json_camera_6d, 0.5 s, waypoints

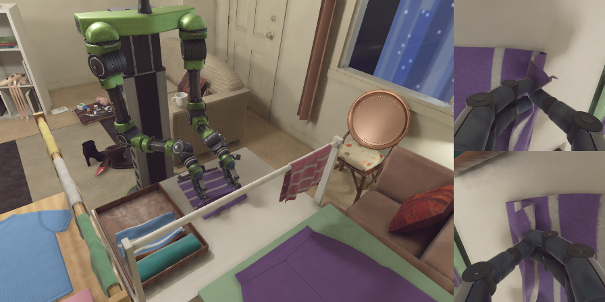R -107 203 1297, 28 94 17, -47 -1 88, 0, tips 0 -3 145, 12 4 147, -12 5 147. L 34 161 1365, 28 94 16, 54 -2 -84, 0, tips 0 9 146, 12 -4 147, -12 -3 148. Base. Camera 1004, 5 -80 -59
{"right": {"position": [-0.107, 0.203, 1.297], "rotation": [-0.835, 0.328, -0.441, -0.471, -0.013, 0.882], "gripper": 0.000, "thumb": [0.000, -0.003, 0.145], "index": [0.012, 0.004, 0.147], "middle": [-0.012, 0.005, 0.147]}, "left": {"position": [0.034, 0.161, 1.365], "rotation": [0.792, -0.327, 0.516, 0.541, -0.017, -0.841], "gripper": 0.000, "thumb": [0.000, 0.009, 0.146], "index": [0.012, -0.004, 0.147], "middle": [-0.012, -0.003, 0.148]}, "base": [0.000, 0.000, 0.000]}

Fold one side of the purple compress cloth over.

{"right": {"position": [-0.129, 0.207, 1.333], "rotation": [-0.834, 0.329, -0.443, -0.461, 0.026, 0.887], "gripper": 0.000, "thumb": [0.000, 0.018, 0.133], "index": [0.012, -0.013, 0.138], "middle": [-0.012, -0.014, 0.138]}, "left": {"position": [0.016, 0.168, 1.397], "rotation": [0.792, -0.325, 0.517, 0.530, -0.054, -0.846], "gripper": 0.000, "thumb": [0.000, -0.002, 0.141], "index": [0.012, 0.005, 0.144], "middle": [-0.012, 0.006, 0.143]}, "base": [0.000, 0.000, 0.000]}
